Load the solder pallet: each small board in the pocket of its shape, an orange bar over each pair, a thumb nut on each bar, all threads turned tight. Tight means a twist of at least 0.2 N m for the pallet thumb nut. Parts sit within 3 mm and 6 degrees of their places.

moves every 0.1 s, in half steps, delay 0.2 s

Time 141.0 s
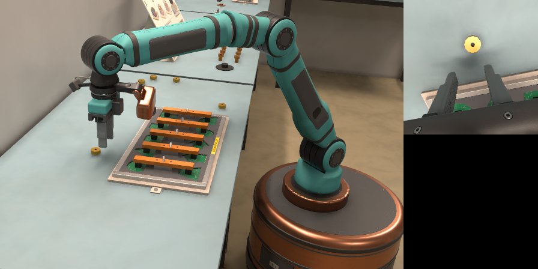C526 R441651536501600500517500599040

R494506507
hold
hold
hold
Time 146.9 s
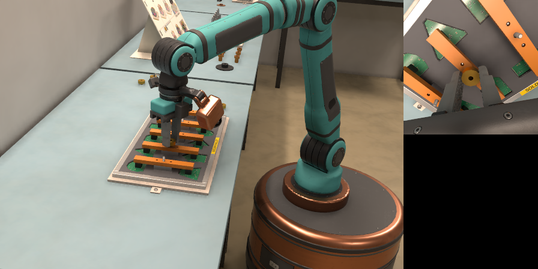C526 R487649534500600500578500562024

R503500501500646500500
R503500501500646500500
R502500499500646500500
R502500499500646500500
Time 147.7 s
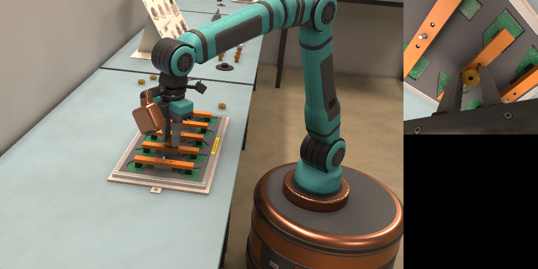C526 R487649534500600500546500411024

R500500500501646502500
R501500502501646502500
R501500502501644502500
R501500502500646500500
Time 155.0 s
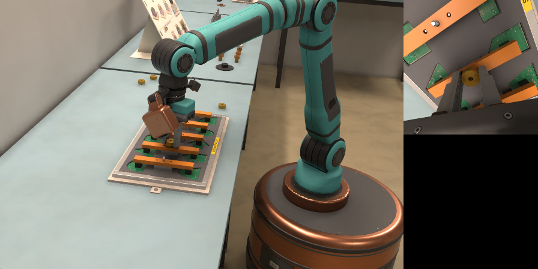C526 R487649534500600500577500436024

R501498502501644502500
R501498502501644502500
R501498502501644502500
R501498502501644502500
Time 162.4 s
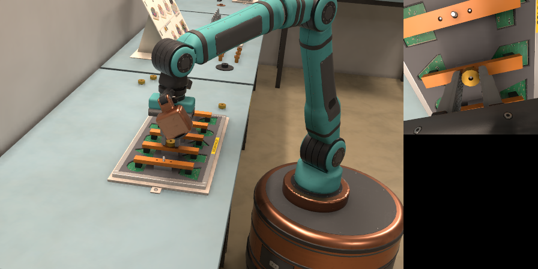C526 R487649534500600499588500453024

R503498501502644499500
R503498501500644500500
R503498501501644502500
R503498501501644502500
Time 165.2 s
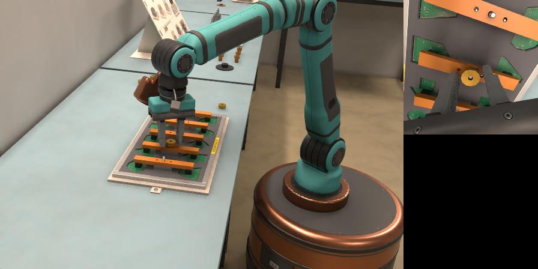C526 R487650534500600500416500446035

R501498504498356501500
R501496504498358501500
R501496502498358501500
R503496501500358500500
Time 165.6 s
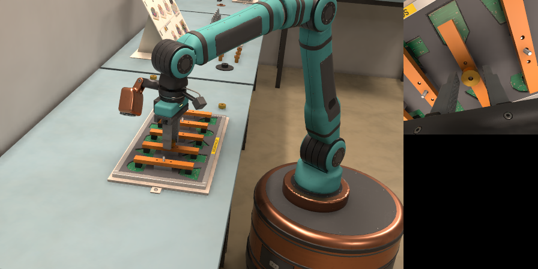C526 R487650534500600500482500402035

R503496501500358500500
R503496501500358500500
R503496501499358498500
R501498502499358498500
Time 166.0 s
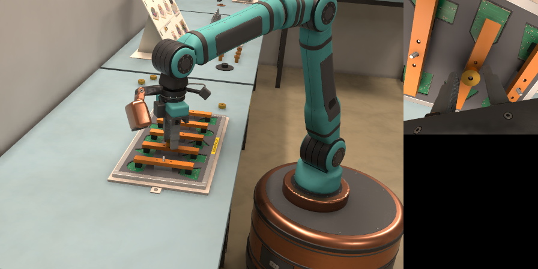C526 R487650534500600500559500420035

R501498502499358498500
R501498504498356501500
R503496503498356501500
R503496503500356500500
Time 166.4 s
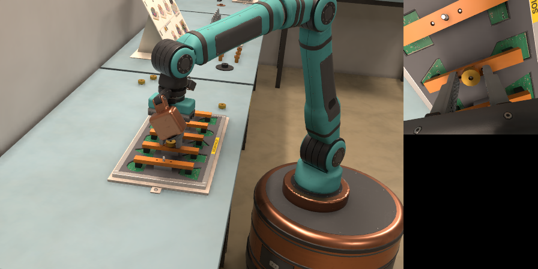C526 R487650534500600500599500489035

R503496501500358500500
R500498500500358500500
R501496502500358500500
R501496502500358500500
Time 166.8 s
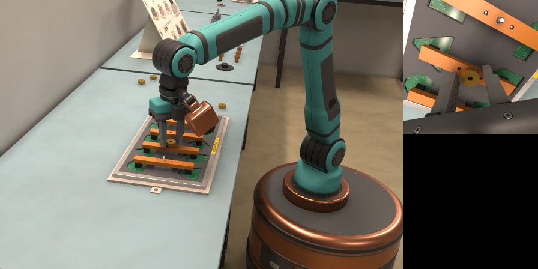C526 R487650534500600500576500565035

R503496501502366499500
R503496501502404499500
R503498501500446500500
hold
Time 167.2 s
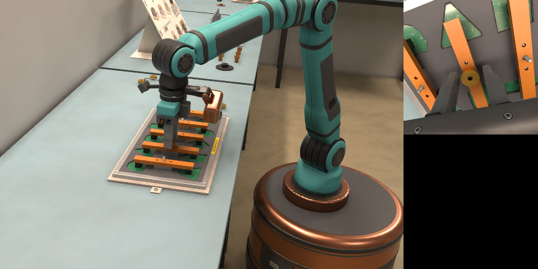C526 R487650534500600500511500599035

hold
hold
hold
R500496500500512500500
R500496500500520500500
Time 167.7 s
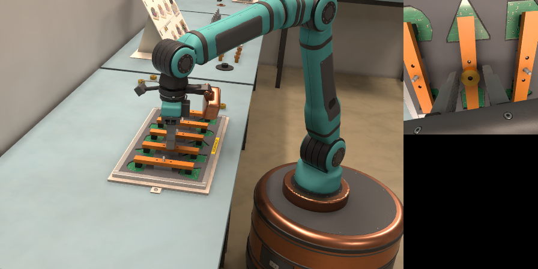C526 R487650534500600500502500600035

R502496499500520500500
hold
hold
hold
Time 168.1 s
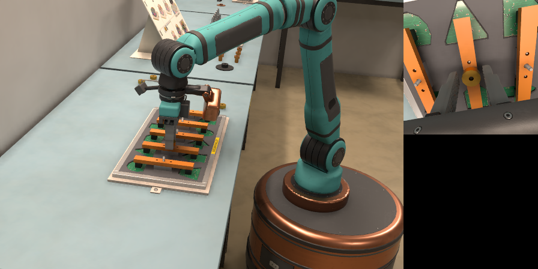C526 R487650534500600500511500599035

hold
R501498502500500500465
hold
hold
hold
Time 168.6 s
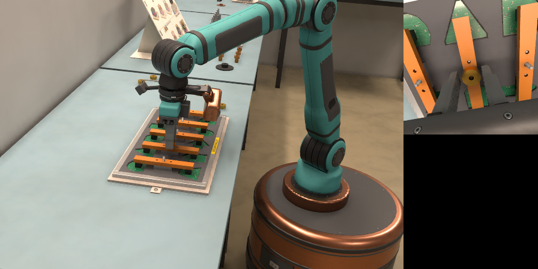C526 R487650534500600500512500599024

R503496501500524500500
R503496501500566500500
R503496501500608500500
R503496501500630500500
R503496501500638500500
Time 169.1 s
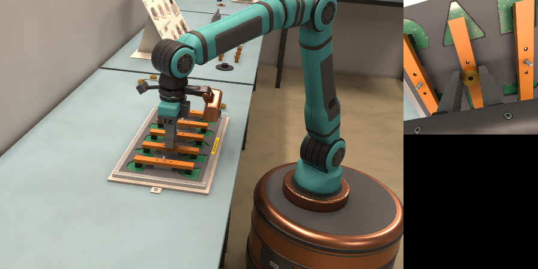C526 R487650534500600500531500595024

R501496502500640500500
R501496502500642500500
R501496502500642500500
R503496501500642500500
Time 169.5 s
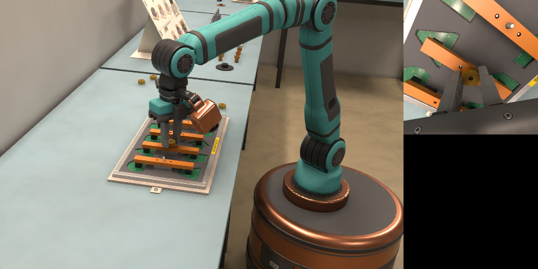C526 R487650534500600500589500545024

R503496501500642500500
R503496501500642500500
R503496501500640500500
R501496502500640500500
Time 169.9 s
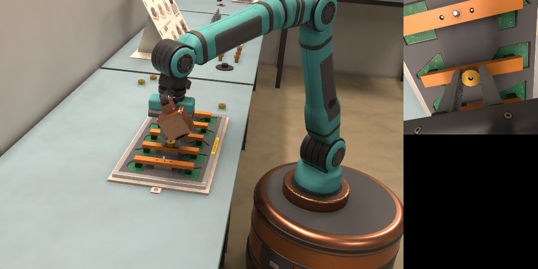C526 R487650534500600500590500456024

R501496502500640500500
R501496502500642500500
R501496502500642500500
R501496502500642500500
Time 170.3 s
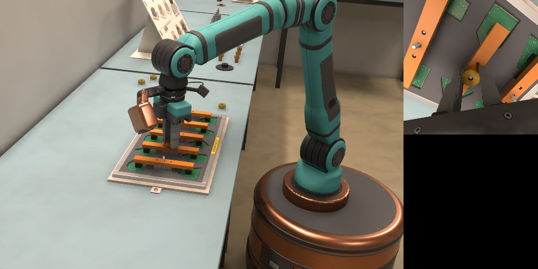C526 R487650534500600500540500408024

R501496502500642500500
R501496502502642499500
R501496502502640499500
R501496502502640499500
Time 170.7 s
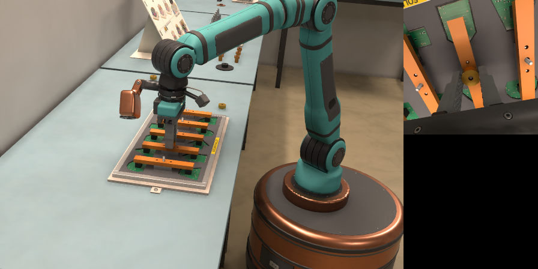C526 R487650534500600499451500413024

R501496502502640499500
R501496502502642499500
R501496502502642499500
R501496502502618499500
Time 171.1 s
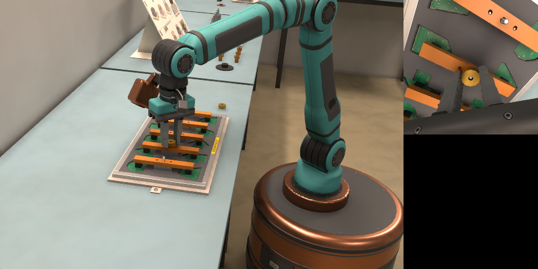C526 R487650534500600499406500465024

R503496501500574500500
R502498499500536500500
hold
hold
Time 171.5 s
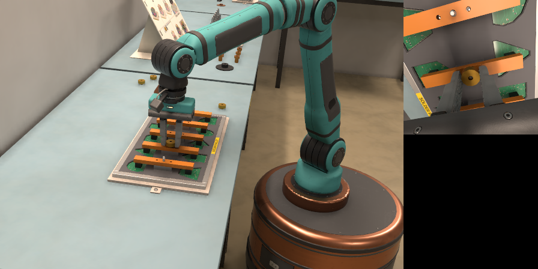C526 R487650534500600500403500525025

R501498502
R501498502500500500515
hold
hold
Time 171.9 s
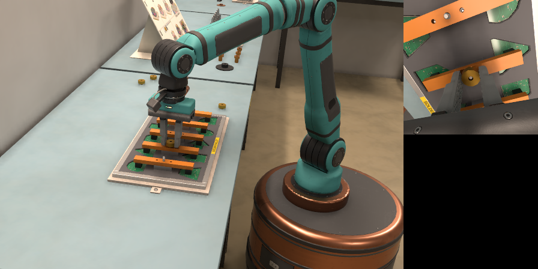C526 R487650534500600500404500527025

hold
R503494503
R503482503
R505466507500496500500
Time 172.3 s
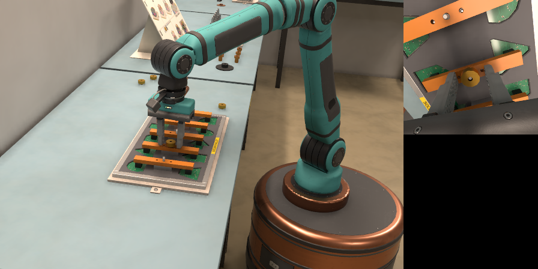C526 R487650534500600500404500527040

R513450527498484501500
R525444552498470501500
R537456582498444501500
R545478601500422500500
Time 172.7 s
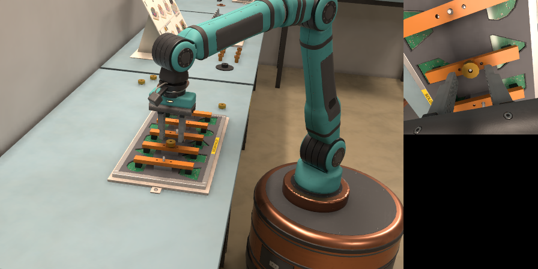C526 R488644538500600500402500520040

R549496612500400500500
R553506615501386502500
R553508617501378502500
R553510617501374502500
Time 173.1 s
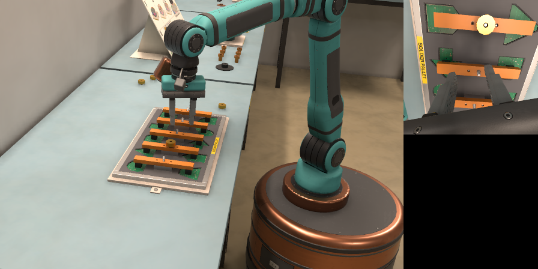C526 R495642555500600499405500470040

R553510617500374500500
R553510617500374500500
R553510617500374500500
R553512617501372502500
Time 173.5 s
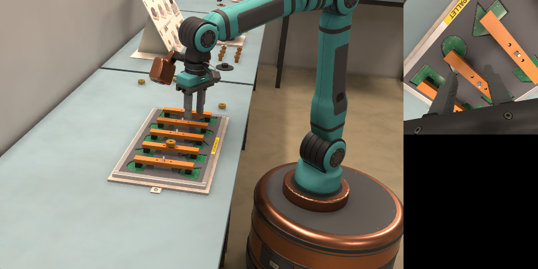C526 R505644576500600500456500410040

R551512617501372502500
R553512617500374500500
R553510615500376500500
R553510615500378500500
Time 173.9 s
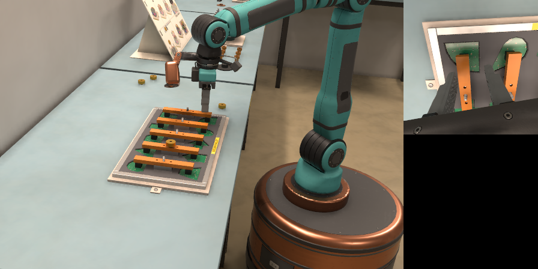C526 R513647596500600500527500404040

R552510613500380500500
R551512611502382499500
R546514602502390499500
R541518591502402499500
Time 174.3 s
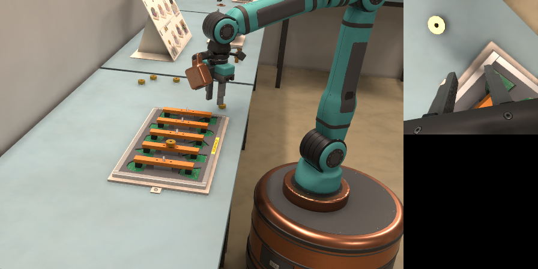C526 R520649612500600499577500436040

R530522570500426500500
R521524547500450500500
R512518523500472500500
R506508510
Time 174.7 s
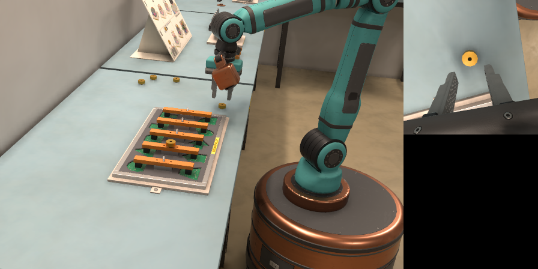C526 R525653625500600499598500481040

hold
hold
hold
hold
hold
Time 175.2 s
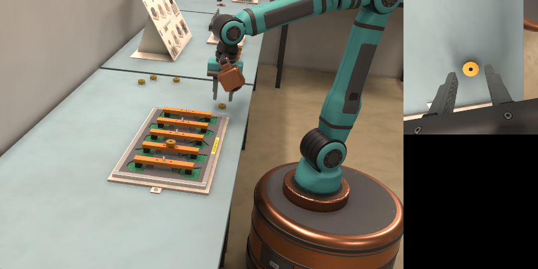C526 R526654626500600500599500485040

R502498499
R501498497
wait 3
R503510503
R503520503
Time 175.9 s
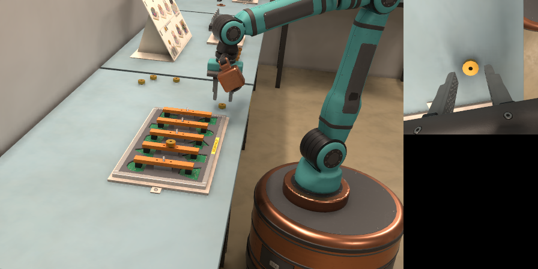C526 R526654626500600500599500485040

R503528503500502500500
R503526501
R501520502
R501516502
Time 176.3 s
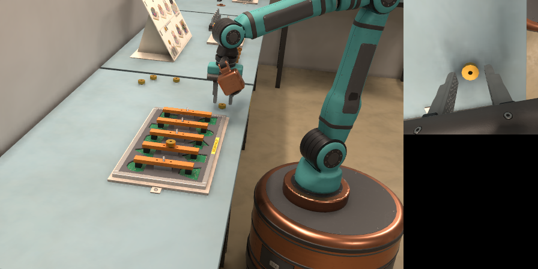C526 R526658626500600500599500484040

R503510501
R502506499501500502460
hold
hold
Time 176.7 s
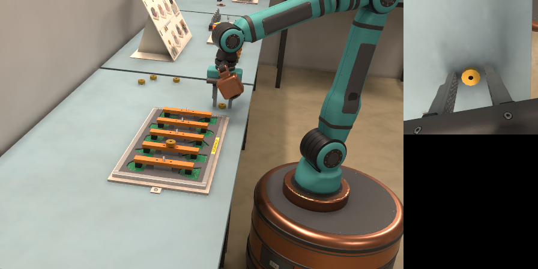C526 R526660626500600500599500484037

R503498501500500500500
R503496501
R500484500500498500500
R497468493500494500500
R484450470500476500500
